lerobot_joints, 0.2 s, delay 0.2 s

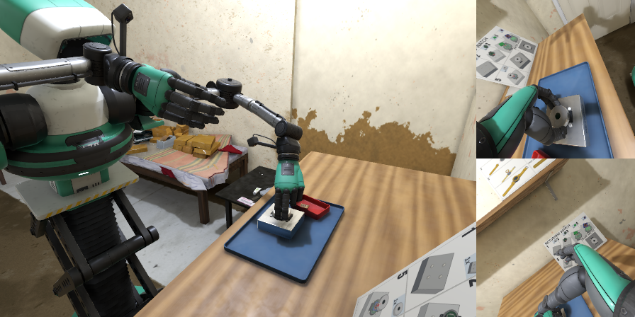R joints 120 27 -84 127 -136 78 -15, 450 116 399, 43 83 -35, 88 -48 -6, 96, tips 15 -12 123, 21 106 124, 4 106 125, -13 107 122, -28 104 102. L joints 71 81 -74 101 110 -52 -47, 482 329 54, 0 1 -100, -56 83 1, 43, tips 16 -18 124, 24 -75 125, 6 -76 125, -10 -43 56, -22 -42 51. Torso joints 223. Base. Camera 851 -250 502, -62 68 -39, 75 66 -3
{"right_j1.pos": 119.9, "right_j2.pos": 27.0, "right_j3.pos": -84.0, "right_j4.pos": 126.6, "right_j5.pos": -136.3, "right_j6.pos": 78.4, "right_j7.pos": -14.8, "right_grip.pos": 100, "right_thumb_x.pos": 14.9, "right_thumb_y.pos": -12.0, "right_thumb_z.pos": 123.1, "right_index_x.pos": 21.1, "right_index_y.pos": 105.6, "right_index_z.pos": 124.2, "right_middle_x.pos": 3.9, "right_middle_y.pos": 106.3, "right_middle_z.pos": 125.3, "right_ring_x.pos": -12.6, "right_ring_y.pos": 106.7, "right_ring_z.pos": 121.6, "right_little_x.pos": -28.1, "right_little_y.pos": 104.3, "right_little_z.pos": 102.2, "left_j1.pos": 70.9, "left_j2.pos": 80.7, "left_j3.pos": -74.0, "left_j4.pos": 100.8, "left_j5.pos": 109.8, "left_j6.pos": -51.8, "left_j7.pos": -47.4, "left_grip.pos": 44, "left_thumb_x.pos": 15.6, "left_thumb_y.pos": -17.7, "left_thumb_z.pos": 124.3, "left_index_x.pos": 24.1, "left_index_y.pos": -74.9, "left_index_z.pos": 125.3, "left_middle_x.pos": 6.4, "left_middle_y.pos": -75.6, "left_middle_z.pos": 125.0, "left_ring_x.pos": -10.1, "left_ring_y.pos": -43.3, "left_ring_z.pos": 55.9, "left_little_x.pos": -21.8, "left_little_y.pos": -41.7, "left_little_z.pos": 51.2, "t1.pos": 223.3, "forward.pos": 0.0, "left.pos": 0.0, "turn_left.pos": 0.0}

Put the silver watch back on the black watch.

{"right_j1.pos": 119.9, "right_j2.pos": 27.0, "right_j3.pos": -83.9, "right_j4.pos": 126.6, "right_j5.pos": -136.3, "right_j6.pos": 78.5, "right_j7.pos": -14.8, "right_grip.pos": 100, "right_thumb_x.pos": 14.9, "right_thumb_y.pos": -12.0, "right_thumb_z.pos": 123.1, "right_index_x.pos": 21.1, "right_index_y.pos": 105.6, "right_index_z.pos": 124.3, "right_middle_x.pos": 3.9, "right_middle_y.pos": 106.3, "right_middle_z.pos": 125.3, "right_ring_x.pos": -12.6, "right_ring_y.pos": 106.7, "right_ring_z.pos": 121.6, "right_little_x.pos": -28.2, "right_little_y.pos": 104.3, "right_little_z.pos": 102.2, "left_j1.pos": 74.8, "left_j2.pos": 66.9, "left_j3.pos": -73.3, "left_j4.pos": 81.5, "left_j5.pos": 119.0, "left_j6.pos": -80.5, "left_j7.pos": -88.1, "left_grip.pos": 29, "left_thumb_x.pos": 16.3, "left_thumb_y.pos": -27.6, "left_thumb_z.pos": 122.5, "left_index_x.pos": 22.8, "left_index_y.pos": -68.9, "left_index_z.pos": 125.3, "left_middle_x.pos": 6.4, "left_middle_y.pos": -69.4, "left_middle_z.pos": 124.2, "left_ring_x.pos": -10.3, "left_ring_y.pos": -43.6, "left_ring_z.pos": 55.6, "left_little_x.pos": -21.0, "left_little_y.pos": -40.8, "left_little_z.pos": 52.0, "t1.pos": 223.1, "forward.pos": 0.1, "left.pos": 0.1, "turn_left.pos": 0.0}
